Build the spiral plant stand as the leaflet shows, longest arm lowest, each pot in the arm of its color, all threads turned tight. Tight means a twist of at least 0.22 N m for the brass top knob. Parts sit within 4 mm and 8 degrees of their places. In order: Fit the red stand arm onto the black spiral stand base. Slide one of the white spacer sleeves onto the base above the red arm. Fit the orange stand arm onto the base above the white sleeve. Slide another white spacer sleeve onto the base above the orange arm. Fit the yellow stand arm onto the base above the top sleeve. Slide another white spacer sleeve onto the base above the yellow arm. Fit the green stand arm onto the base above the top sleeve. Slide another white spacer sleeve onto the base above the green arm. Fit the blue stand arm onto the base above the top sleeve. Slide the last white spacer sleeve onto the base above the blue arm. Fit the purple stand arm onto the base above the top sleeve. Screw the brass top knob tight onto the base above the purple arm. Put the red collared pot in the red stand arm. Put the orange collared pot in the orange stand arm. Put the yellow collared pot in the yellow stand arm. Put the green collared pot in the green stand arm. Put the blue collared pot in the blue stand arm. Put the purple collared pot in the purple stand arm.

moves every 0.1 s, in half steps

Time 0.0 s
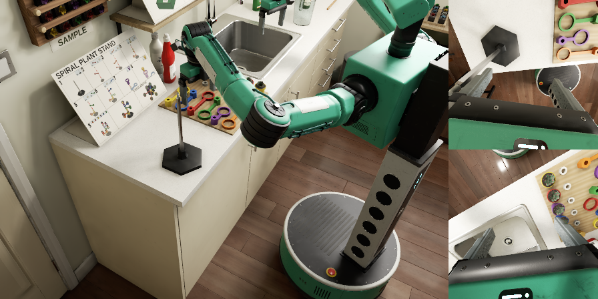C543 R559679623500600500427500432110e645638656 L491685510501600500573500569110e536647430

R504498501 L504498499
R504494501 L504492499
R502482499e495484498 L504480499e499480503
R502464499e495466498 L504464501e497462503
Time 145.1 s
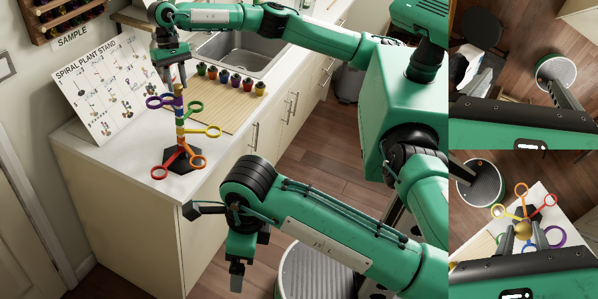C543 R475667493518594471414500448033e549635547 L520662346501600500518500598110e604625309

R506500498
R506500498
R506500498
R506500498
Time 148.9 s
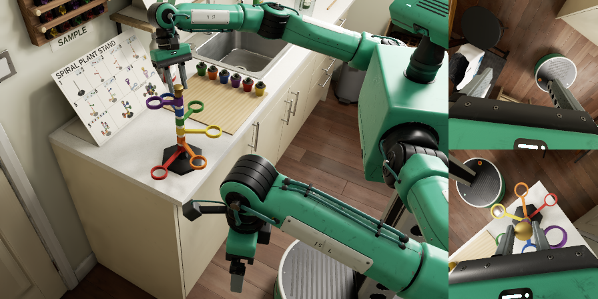C543 R476667492518594471414501449033e549635547 L520662346501600500518500598110e604625309

hold
R501500496
R501502496498500501500
R501502496
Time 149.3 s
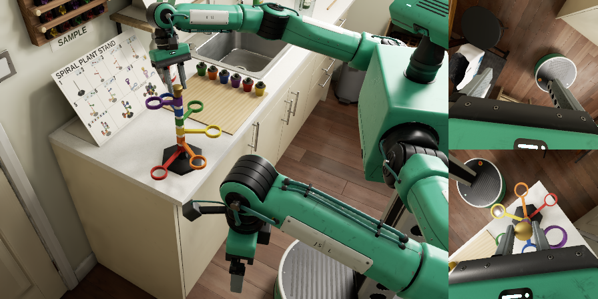C543 R475667492519594471414501449033e548635546 L520662346501600500518500598110e604625309

R501502497
R504502499
R503502501
R503504501
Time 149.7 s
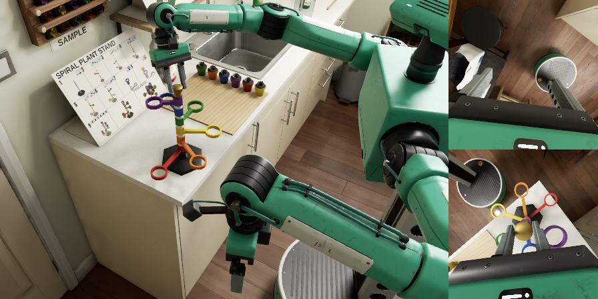C543 R475667493518594471414501449033e548635546 L520662346501600500518500598110e604625309

R503502501
R501502502
R503504501
hold
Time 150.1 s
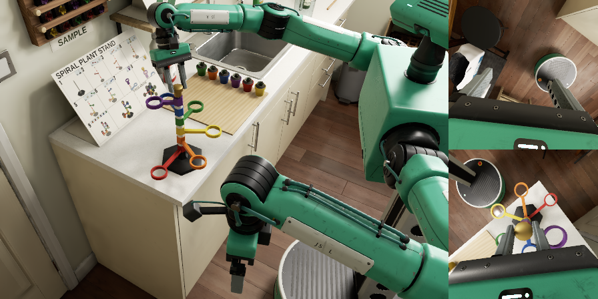C543 R475667493518594471414501449033e548635547 L520662346501600500518500598110e604625309

hold
R505502502
R508502504
hold
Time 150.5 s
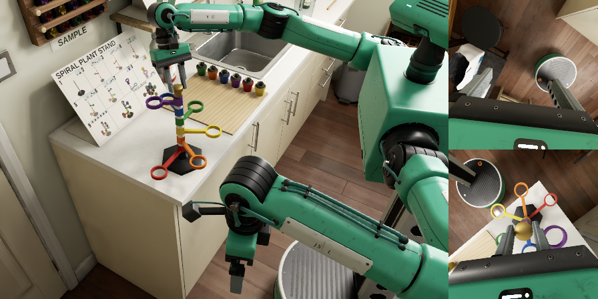C543 R475667493518594471414501449033e549635548 L520663346501600500518500598110e604625309

R510502503
R511500502
R514500504
R513500502
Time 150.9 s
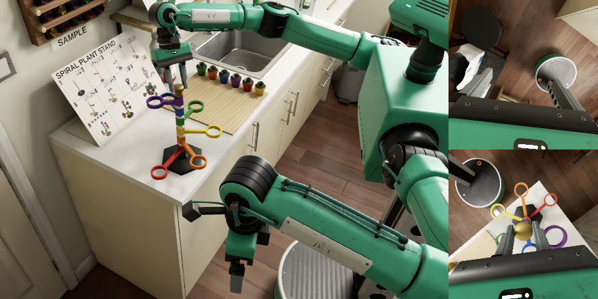C543 R476667493517594471414500449033e549635549 L520663346501600500518500598110e604625309

R510498499
hold
R508500497
R507500495
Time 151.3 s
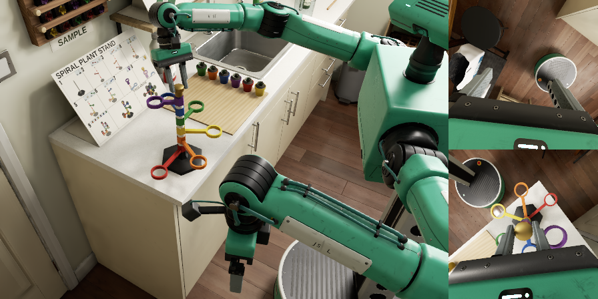C543 R476667493517594471414500449033e549635550 L520662346501600500518500598110e604625309

R508498493
R507498491
R505498496
R507500502
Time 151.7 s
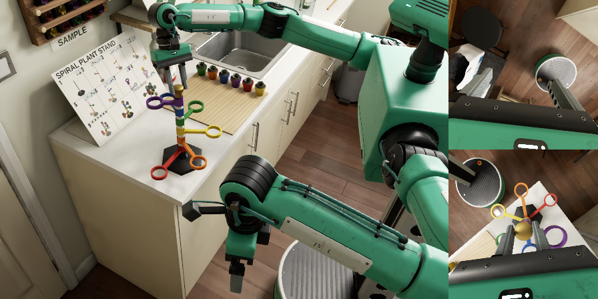C543 R476667492518594471414500449033e549635548 L520662346501600500518500598110e604625309

R507502502
hold
R506504500
R506502498
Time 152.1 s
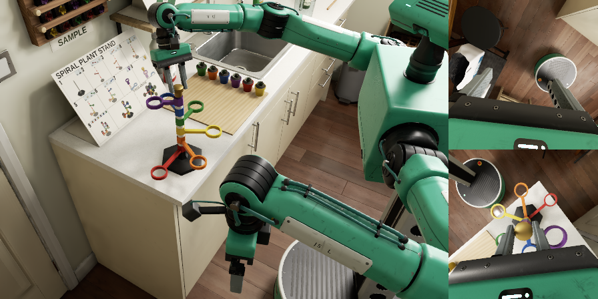C543 R476667492518594471414500449033e549635548 L520662346501600500518500598110e604625309

hold
R507500495
R504500494
R502500495
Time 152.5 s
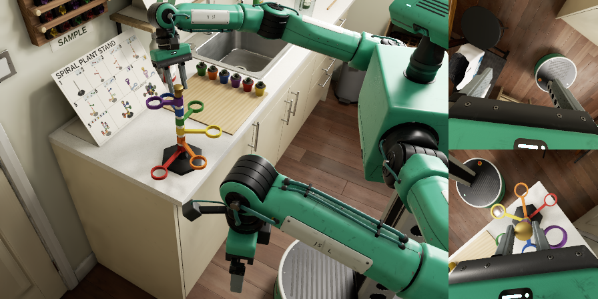C543 R476667492518594471414501449033e549635547 L520662346501600500518500598110e604625309

R501500496
R500502494
R500502494
R501502496
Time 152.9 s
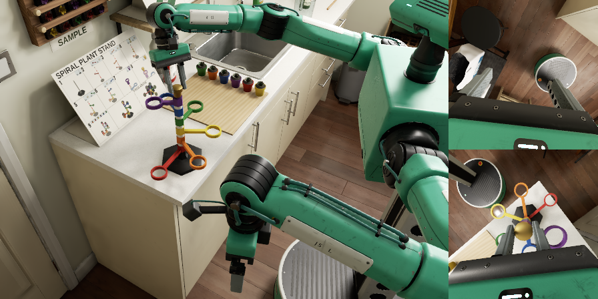C543 R475667492519594471414501449033e548635546 L520662346501600500518500598110e604625309

R501502497
R500502500
hold
R501504502
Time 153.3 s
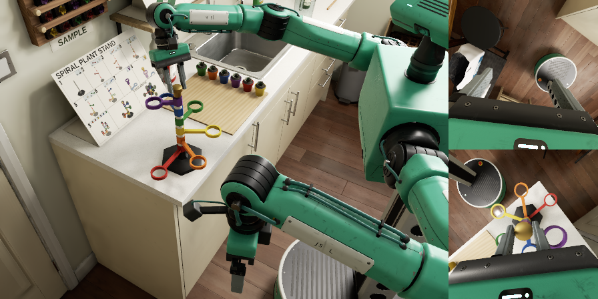C543 R475667492519594471414501449033e548635545 L520662346501600500518500598110e604625309

R501504504
R499504504
hold
R499506503
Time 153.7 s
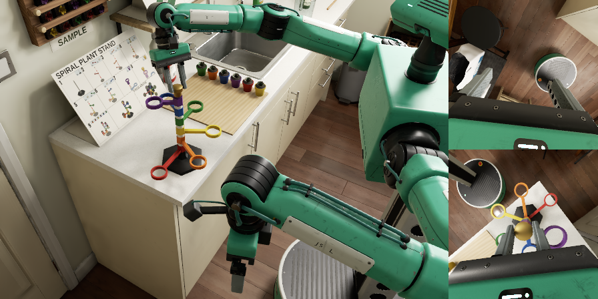C543 R475667493519594471414501449033e548635546 L520662346501600500518500598110e604625309

R499506504
R501504504
R504504505
R506504504
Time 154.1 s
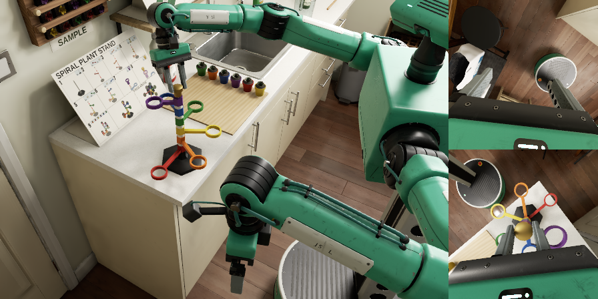C543 R475667493518594470414500449033e548635547 L520663346501600500518500598110e604625309

R508504504
R508502504
hold
R507500502
R508500504
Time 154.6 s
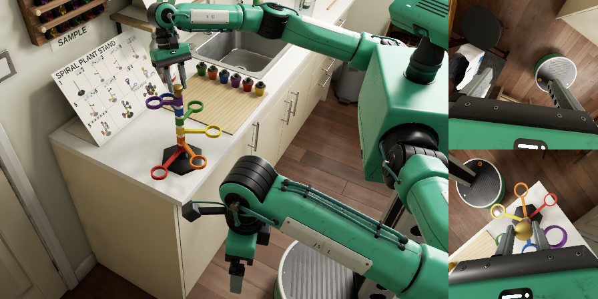C543 R475667493518594470414500449033e549635548 L520663346501600500518500598110e604625309

R510502505
hold
R510500505
R510500505
